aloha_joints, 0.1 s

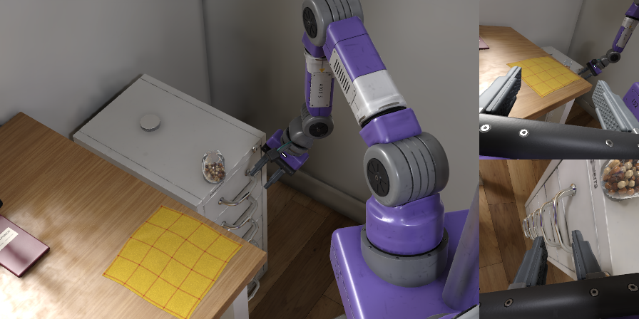R joints 75 44 -5 117 110 33 -58, 224 -514 95, 54 -6 -84, 63 -63 45, 34. L joints 21 40 4 113 63 73 31, 421 56 387, 3 -100 -9, -100 -3 5, 94. Torso joints 108. Camera 409 611 1452, -8 -66 -75, -99 16 -4
[0.362, 0.700, 0.073, 1.964, 1.101, 1.266, 0.538, 1.00, 1.302, 0.776, -0.091, 2.042, 1.921, 0.574, -1.012, 0.37, 0.108]

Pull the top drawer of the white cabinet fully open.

[0.362, 0.700, 0.073, 1.964, 1.101, 1.266, 0.539, 1.00, 1.299, 0.781, -0.091, 2.039, 1.928, 0.574, -1.015, 0.37, 0.108]
